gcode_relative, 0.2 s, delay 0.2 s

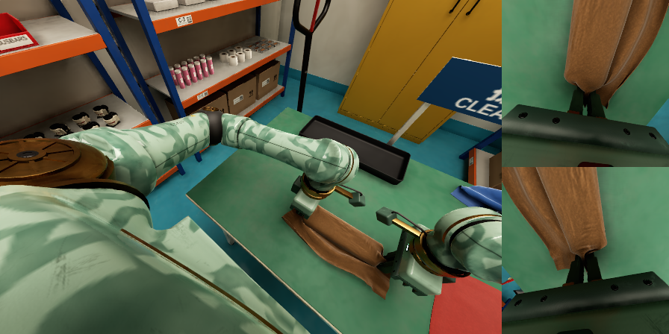R 408 -158 819, 0 0 -100, 100 0 0, 8. L 405 58 818, 0 -1 -100, -100 -2 0, 9. Base. Head 40 53. Camera 167 47 1265, 47 39 -80, 64 -77 0

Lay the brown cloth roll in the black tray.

T1 G91 G1 X1.0 Y0.6 Z13.3 A0.0 B0.0 C0.0 S4.6
T2 G91 G1 X1.2 Y-0.5 Z14.2 A0.0 B0.0 C0.0 S4.8
